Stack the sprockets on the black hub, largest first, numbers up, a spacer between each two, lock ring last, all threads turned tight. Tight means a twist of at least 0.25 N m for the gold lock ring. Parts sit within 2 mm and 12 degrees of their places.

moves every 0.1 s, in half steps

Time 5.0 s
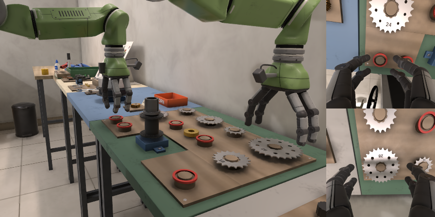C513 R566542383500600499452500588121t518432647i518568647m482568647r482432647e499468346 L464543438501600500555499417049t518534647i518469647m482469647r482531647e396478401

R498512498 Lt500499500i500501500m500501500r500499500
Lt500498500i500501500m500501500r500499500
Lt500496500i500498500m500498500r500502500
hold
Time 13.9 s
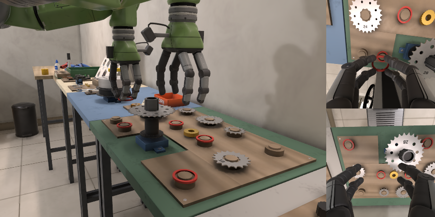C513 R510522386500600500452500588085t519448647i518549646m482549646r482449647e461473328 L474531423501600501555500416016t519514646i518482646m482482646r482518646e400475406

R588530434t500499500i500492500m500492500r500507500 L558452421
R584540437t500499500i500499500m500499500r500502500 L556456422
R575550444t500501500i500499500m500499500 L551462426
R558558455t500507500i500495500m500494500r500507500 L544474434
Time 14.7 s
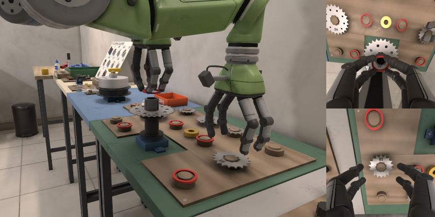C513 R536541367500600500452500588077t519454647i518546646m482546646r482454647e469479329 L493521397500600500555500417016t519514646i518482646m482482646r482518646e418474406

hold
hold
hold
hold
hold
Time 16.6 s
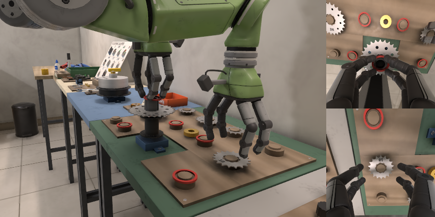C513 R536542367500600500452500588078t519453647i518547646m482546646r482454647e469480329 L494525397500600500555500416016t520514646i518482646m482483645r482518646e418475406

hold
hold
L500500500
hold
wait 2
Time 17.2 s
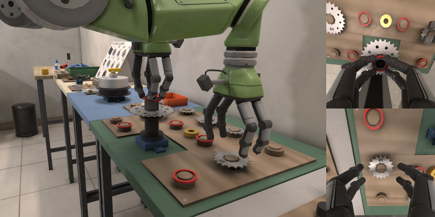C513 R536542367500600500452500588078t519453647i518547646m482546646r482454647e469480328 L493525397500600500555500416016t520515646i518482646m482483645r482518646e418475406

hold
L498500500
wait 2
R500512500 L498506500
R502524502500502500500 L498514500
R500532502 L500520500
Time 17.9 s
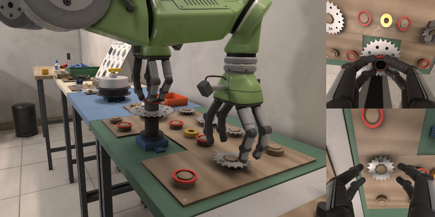C513 R536546367500600500453500588078t519453647i518547646m482546646r482454647e469480329 L493527397500600500555500416016t520515646i518482646m482483645r482518646e417476406

R500530502t500503500i500497500m500497500r500502500 L500520500
R498524500t500508500i500491500m500491500r500508500 L500518500
R500512500t500512500i500487500m500488500r500512500 L500516500r500485495
Rt500512500i500488500m500488500r500512500 L500510500t499496498i500509497m500508498r500491497
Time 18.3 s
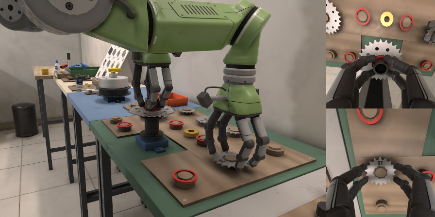C513 R536550368500600500453500588060t519462647i518538646m482538647r482462647e470481329 L493531397500600500555500416016t520515646i518482646m482483645r482518646e417477406

Ri500489500m500489500r500512500 L500504500t499506500i500498499m500497500r500502499
R498502500t500503499i500495499m500495499r500504499 Lt499512501i500491501m500490502r500509501
Rt500508498i500489498m500489498r500510498 Lt499513501i500490501m500489501r500510501
Rt500507498i500488498m500489498r500511498 Lm500491501
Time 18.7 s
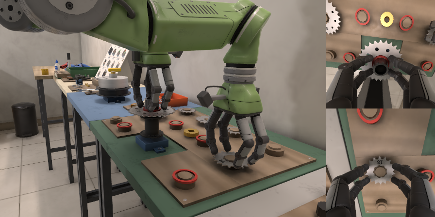C513 R537550368500600500453500588052t519467646i518534646m482533646r482465647e470481329 L493531397501600500555500416036t518526646i518474646m482474646r482526647e417478406

R496504497t500508499i500487498m500488498r500513498 Lt500503500m500496500
Rt500509499i500486498m500487498r500514498 Lm500499500r500501500
Rt500510498i500484497m500485497r500516497
Rt500511498i500483497m500484497r500517497
Rt500512497i500482496m500483496r500518496
L498498500t500503500i500497500m500497500r500503500
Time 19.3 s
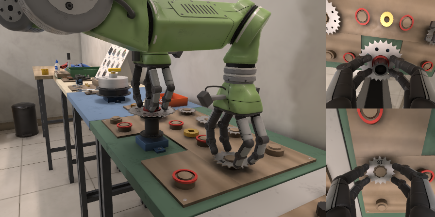C513 R537550368500600500453500588052t519467646i518534646m482533646r482465647e470481329 L493531397501600500555500416040t519528646i518472647m482472647r482528647e417478406

L498486500t500509500i500491500m500491500r500509500
L500470502t500514500i500486500m500486500r500514500
L499450516500498500500t500516500i500483500m500483500r500517500
L498442534t500517500i500482500m500482500r500518500
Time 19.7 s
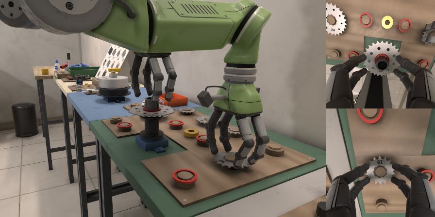C513 R537550368500600500453500588052t519467646i518534646m482533646r482466647e470481329 L493523400501600500556499417072t519544647i518457647m482457647r482543647e418476406

L499460565t500517500i500482500m500482500r500518500
L498490591500498500500t500513500i500486500m500487500r500514500
L498518605t500507500
L500536608502498500500
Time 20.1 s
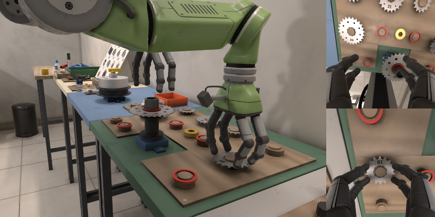C513 R536550368500600500453500588052t519467646i518534646m482533646r482466647e470481329 L493523419501600499557499418103t519559647i518441647m482441647r482559647e418474408

L500544608
L498546603502498500500
L499548599
L500548591
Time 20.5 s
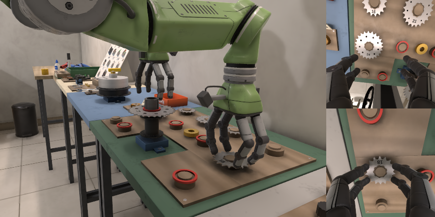C513 R536550368500600500453500588052t519467646i518534646m482533646r482466647e470481329 L493533441500600499557499418103t519559647i518440647m482441647r482560647e421476412

L500548573502498498500
L499544555
L499536530
L500524512
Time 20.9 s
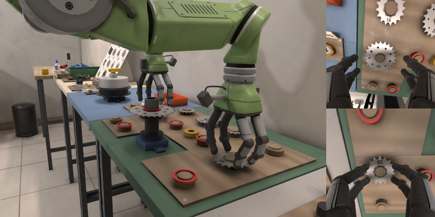C513 R536550368500600500453500588052t519467646i518534646m482533646r482466647e470481329 L493541451500600499558499419103t519559647i518440647m482441647r482560647e424478416

L500512500
hold
L498500498
hold
hold
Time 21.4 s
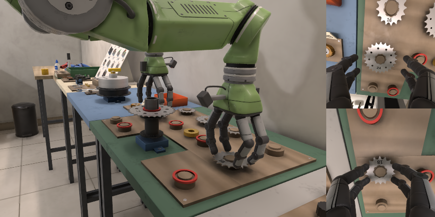C513 R536550368500600500453500588052t519467646i518534646m482533646r482466647e470481329 L493542451501600500558499419103t519559647i518440647m482441647r482560647e424478416

L500512498
L500524498
L500532500
L500530500t500495500i500502500m500502500r500499500
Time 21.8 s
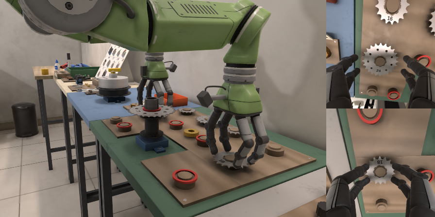C513 R536550368500600500453500588052t519467646i518534646m482533646r482466647e470481329 L493547451501600500558500419103t519559647i518440647m482441647r482560647e425479416

L498522498t500489500i500507500m500508500r500493500
L498512498t500487500i500511500m500511500r500490500
Lt500492500i500511500m500511500r500490500
L500500500t500496500i500511500m500504500r500489500
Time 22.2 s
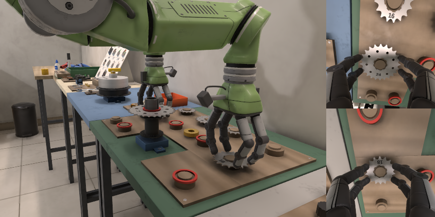C513 R536550368500600500453500588052t519467646i518534646m482533646r482466647e470481329 L493550451501600500558500419082t519548647i518449647m482449647r482551647e425480416

Lt500508500i500501500m500501500r500501500
Lt500502500i500507500m500509500r500493500
R498504498 Lt500496500i500512499m500515499r500488499
L498502498t500491500i500515499m500516499r500485499
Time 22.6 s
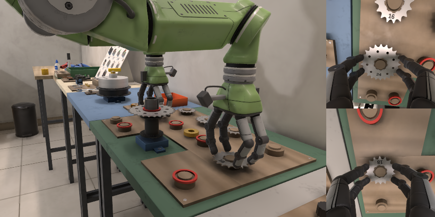C513 R536550368500600500453500588052t519467646i518534646m482533646r482466647e470481329 L494550451501600500558500419078t519549647i518455647m482454646r482547647e425480416

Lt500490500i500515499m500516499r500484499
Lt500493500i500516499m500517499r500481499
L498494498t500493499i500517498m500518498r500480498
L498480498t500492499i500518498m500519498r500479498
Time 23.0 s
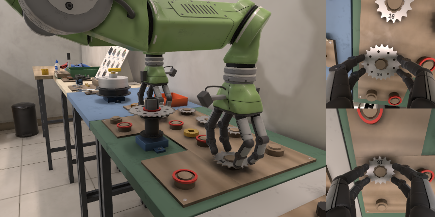C513 R537550368500600500453500588052t519467646i518534646m482533646r482466647e470481329 L493550451501600500558500419072t519544647i518456647m482456647r482548647e425480416

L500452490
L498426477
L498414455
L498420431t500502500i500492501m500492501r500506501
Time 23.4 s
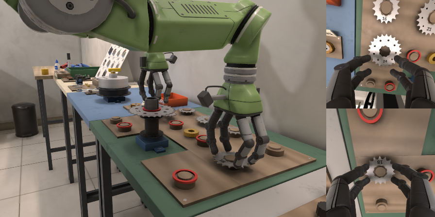C513 R537550368500600500453500588052t519467646i518534646m482533646r482466647e470481329 L493536446501600500558499419049t519537646i518472645m482472645r482530645e422477414

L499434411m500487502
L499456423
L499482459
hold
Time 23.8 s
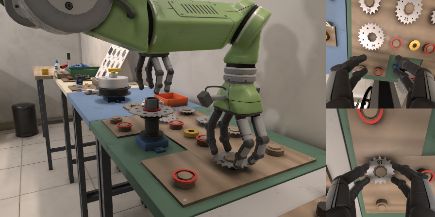C513 R537550368500600500453500588052t519467646i518534646m482533646r482466647e470481329 L493527432501600501558500419064t519540646i518460647m482460647r482540647e419475411

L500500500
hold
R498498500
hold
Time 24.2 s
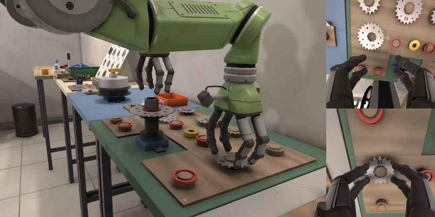C513 R537550368500600500453500588052t519467646i518534646m482533646r482466647e470481329 L494527432501600500558500419065t519541646i518459647m482459647r482541647e420475411

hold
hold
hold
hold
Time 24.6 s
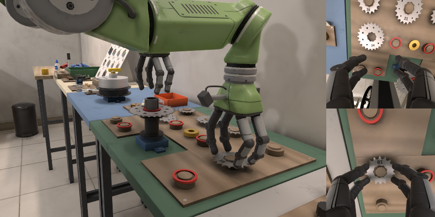C513 R537550368500600500453500588052t519467646i518534646m482533646r482466647e470481329 L494527432501600500558500419065t519541646i518459647m482459647r482541647e420475411

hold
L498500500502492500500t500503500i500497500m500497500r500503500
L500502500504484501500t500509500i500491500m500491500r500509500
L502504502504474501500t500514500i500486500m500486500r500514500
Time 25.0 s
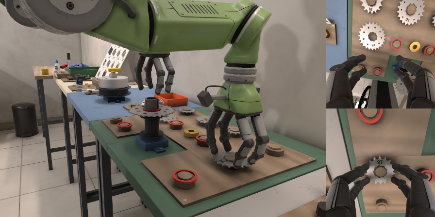C513 R537550368500600500453500588052t519467646i518534646m482533646r482466647e470481329 L494527432500600501563501422072t519544646i518456647m482456647r482544647e420475411

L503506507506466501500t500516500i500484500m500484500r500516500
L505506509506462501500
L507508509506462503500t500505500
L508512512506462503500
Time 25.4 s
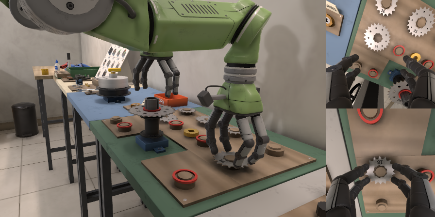C513 R537550368500600500453500588052t519467646i518534646m482533646r482466647e470481329 L495529434498600505581505441102t519559646i518441647m482441647r482559647e422476411

L510514514506462501500
L511516516506462501500
L513518518508462501500
L515518521508462501500
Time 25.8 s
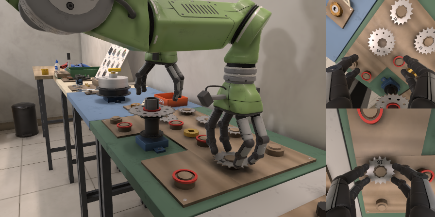C513 R537550368500600500453500588052t519467646i518534646m482533646r482466647e470481329 L498532438494599509594508467103t519559647i518441647m482441647r482560647e427477412

L513518520506462501500
L513518518506462501500
L511518518506464501500
L511516516506464501500
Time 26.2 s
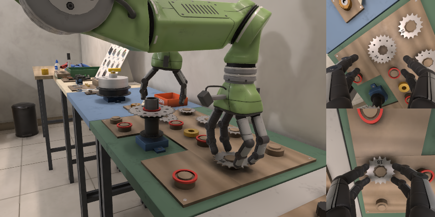C513 R537550368500600500453500588052t519467646i518534646m482533646r482466647e470481329 L501536442490599511599510495103t519559647i518441647m482441647r482560647e433478414

L510516514506462503500
L508514514506462501500
L506514511508462501500
L505514509508464501500
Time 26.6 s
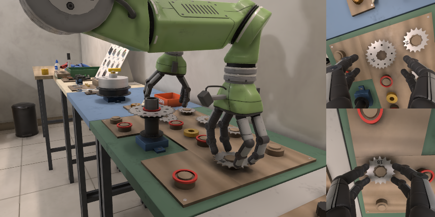C513 R537550368500600500453500588052t519467646i518534646m482533646r482466647e470481329 L503540445485598512597512523103t519559647i518441647m482441647r482560647e438478416

L505510509506464501500
L503510507506462501500
L501508504506462501500
L500506502506462503500
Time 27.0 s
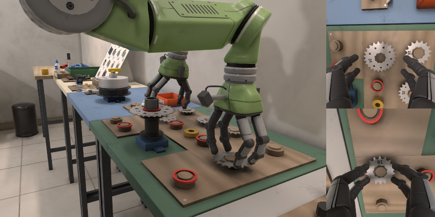C513 R537550368500600500453500588052t519467646i518534646m482533646r482466647e470481329 L504542447481597512586511549103t519559647i518441647m482441647r482560647e442477417

L498506502506464503500
L498504502506470501500
L498502500504480501500
L498500500502490500500
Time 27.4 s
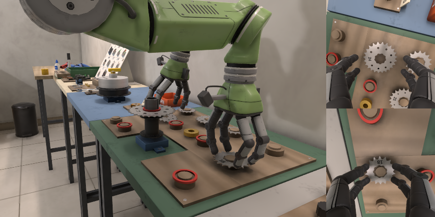C513 R537550368500600500453500588052t519467646i518534646m482533646r482466647e470481329 L504544447477597510573510568103t519559647i518441647m482441647r482560647e444477418

L498498500500496500500
L498498500
hold
hold
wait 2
